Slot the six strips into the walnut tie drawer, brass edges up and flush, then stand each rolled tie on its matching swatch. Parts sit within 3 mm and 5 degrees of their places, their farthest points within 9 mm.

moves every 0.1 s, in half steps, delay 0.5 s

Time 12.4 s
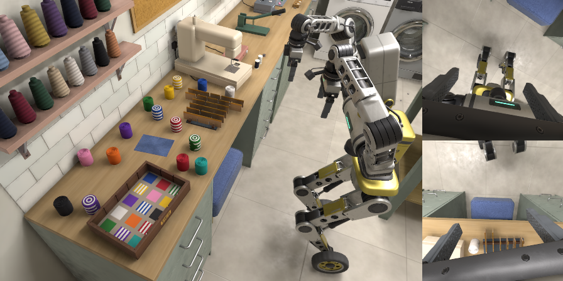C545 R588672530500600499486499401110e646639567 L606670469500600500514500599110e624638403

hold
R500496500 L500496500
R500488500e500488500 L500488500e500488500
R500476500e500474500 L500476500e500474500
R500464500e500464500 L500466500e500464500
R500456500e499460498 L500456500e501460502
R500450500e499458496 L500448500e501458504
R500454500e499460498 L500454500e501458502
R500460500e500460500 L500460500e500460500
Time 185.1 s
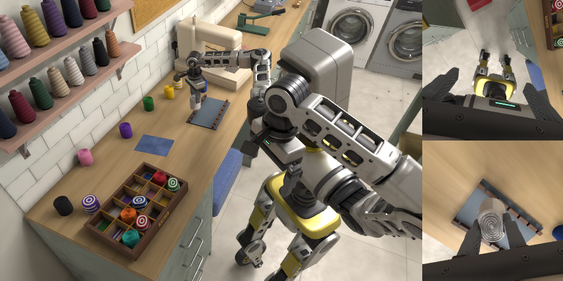C545 R477715532500600500447500585035e548651521 L535627354500600500451500587110e588595312

R435490412
R442492406
R447492402
R450494401
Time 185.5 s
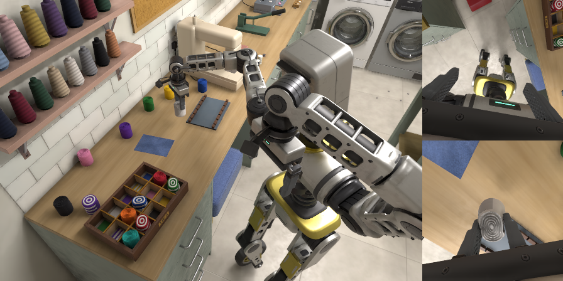C545 R460712515500600500447500585035e532654520 L534627354500600500451500587110e588595312

R457496401
R462498397500502500500
R465498396
R469500394
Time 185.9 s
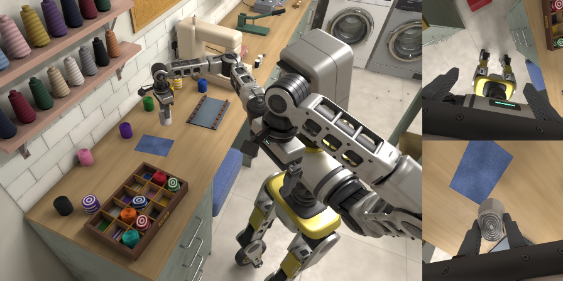C545 R447710494500600500447500585035e516656516 L534627354500600500451500587110e588595312

R469500394
R469500394
R467500395e441506434
R467498395
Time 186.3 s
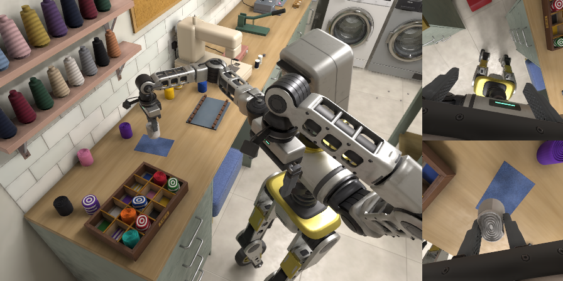C545 R438709472501600500448500585035e501659507 L534627354500600500451500587110e588595312

R469498392501500502500
R470500392
R469500394
R469500394
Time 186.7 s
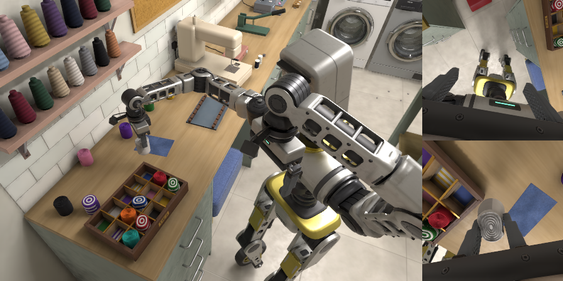C545 R431710449501600500448500585035e487662494 L534627354500600500451500587110e588595312

R467500395
R468500397
R473500406
R479502421
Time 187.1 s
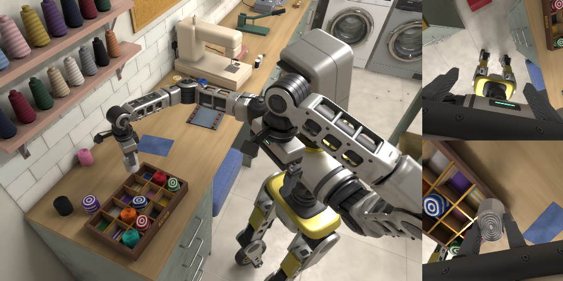C545 R425709428500600500448500585035e476663474 L534627354500600500451500587110e588595312

R484510448
R491520475
R495516493
R499506498
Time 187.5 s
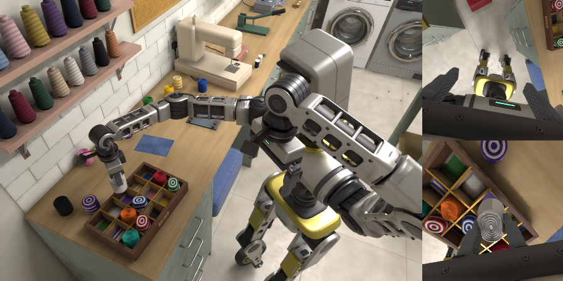C545 R418709403500600501448500585035e470662451 L534627354500600500451500587110e588595312

hold
hold
R498512501
R498526501
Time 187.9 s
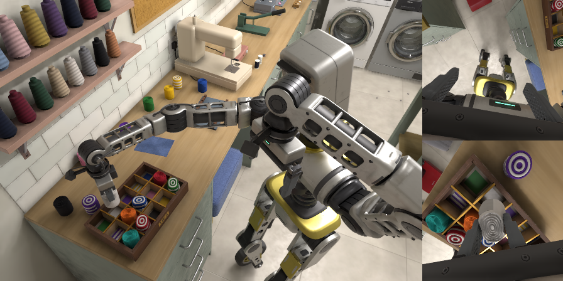C545 R415712396500600500448500585035e471662441 L534627354500600500451500587110e588595312

R498540501
R500546500
R500548500
R500546500
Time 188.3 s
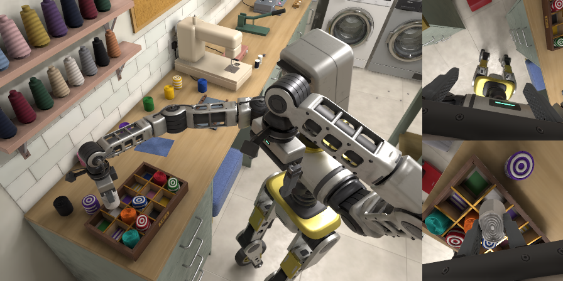C545 R415713395500600500448500585035e471663441 L535627354500600500451500587110e588595312

R500540500
R500528500
R500514500
hold
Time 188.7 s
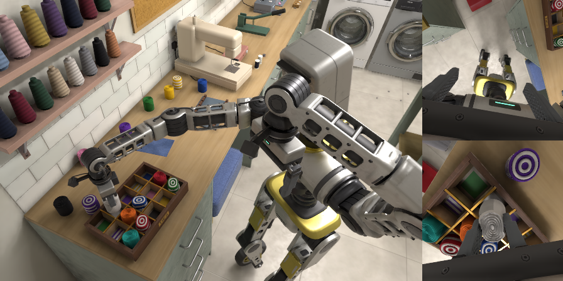C545 R415721395500600500448500585035e471667441 L534627354500600500451500587110e588595312

hold
hold
R500500500500500500514
hold
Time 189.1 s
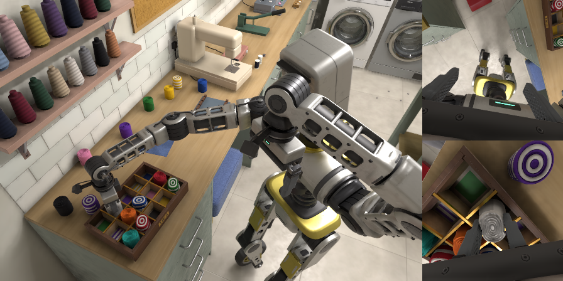C545 R415729395500600500448500585035e472670440 L534627354500600500451500587110e588595312

hold
hold
hold
hold
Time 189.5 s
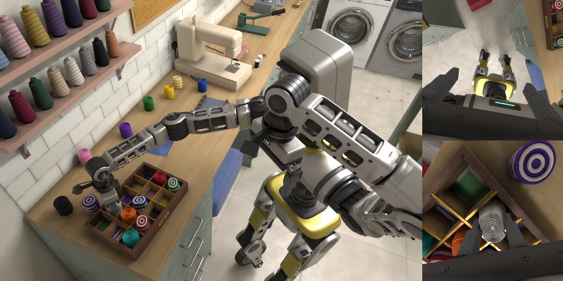C545 R415729396500600500448500585044e472670440 L534627354500600500451500587110e588595312

R500482500500500500523
R498466501498502501500
R491456503496504508500
R479458507495508515500
R467472509493512524500
R458488513489514529500
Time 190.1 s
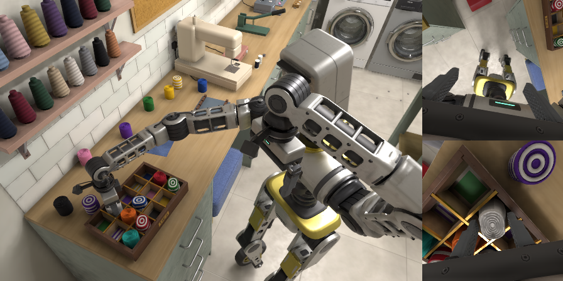C545 R415727395500600500448500585069e471669441 L534627354500600500451500587110e588595312

R457496515488514532500
R455494516486514532500
R456494513485514531500
R458494513485514531500
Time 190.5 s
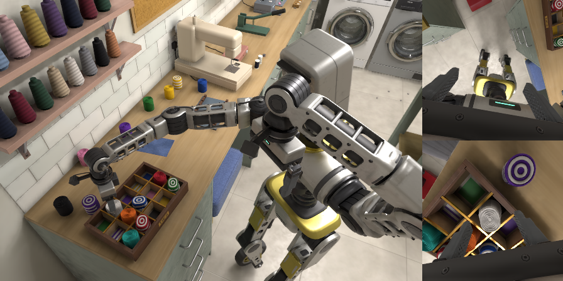C545 R410719397486599496454497589072e471666447 L535627354500600500451500587110e588595312

R462494511487512528500
R468496511488510521500
R479508507490508514500
R489518504494504508500
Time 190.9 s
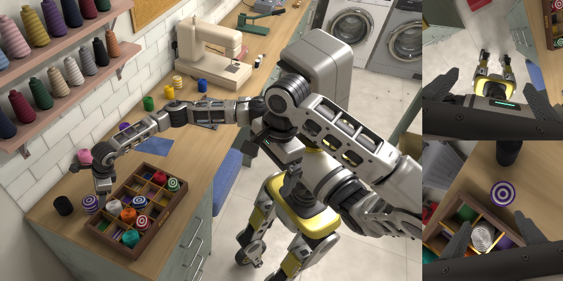C545 R400718400462592489465497594072e472668457 L535627354500600500451500587110e588595312

R494516502
R498506501501500502500
hold
hold
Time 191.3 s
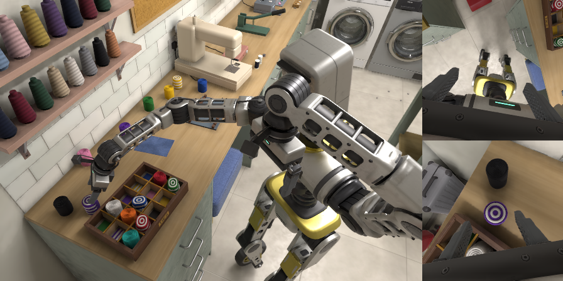C545 R394719402449584485472500596072e473670462 L535627354500600500451500587110e588595312

R494512500
R489528500
R484544497
R482552496
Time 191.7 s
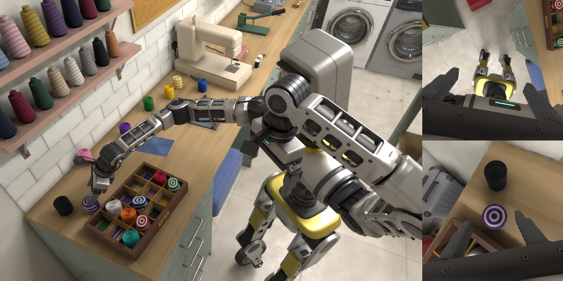C545 R394720402448584485472500596072e473671462 L535627354500600500451500587110e588595312

R484544497
R490532497
R495516498
hold
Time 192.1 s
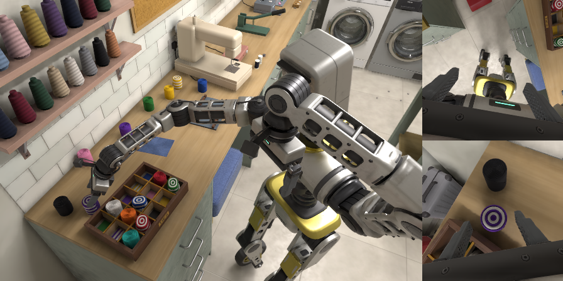C545 R392726402448584485472500596072e473673460 L535627354500600500451500587110e588595312

hold
hold
R500500500500498500465
R500500500500496500500
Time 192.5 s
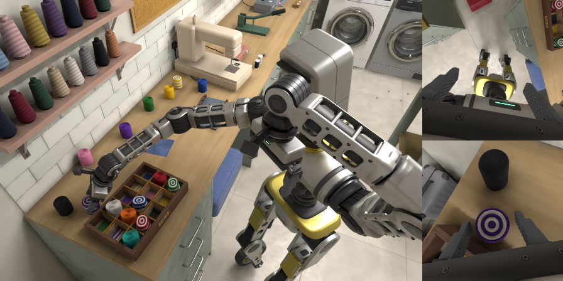C545 R389733402448584485472500596072e473676455 L535627354500600500451500587110e588595312

hold
hold
R500500500500500500497
hold
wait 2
